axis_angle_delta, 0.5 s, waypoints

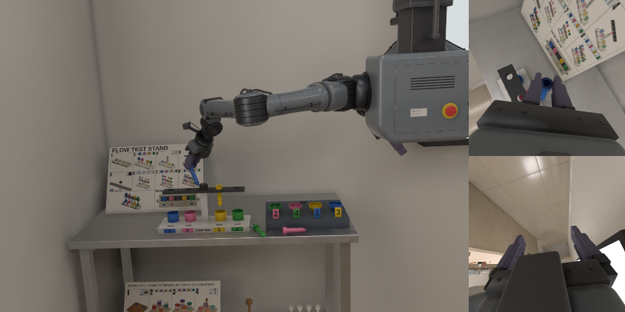R 214 -22 255, -11 -57 -81, 98 -18 0, 94. L 273 776 225, 41 46 -79, 75 -67 0, 24. Camera -1440 618 606, 98 -1 -20, -2 -100 -5

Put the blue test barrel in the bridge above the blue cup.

right position: 0.0 0.0 0.0; rotation: -0.10 -0.36 0.93 0.1
left position: -4.6 4.7 2.3; rotation: 0.35 -0.48 -0.81 29.8; gripper: 2.0
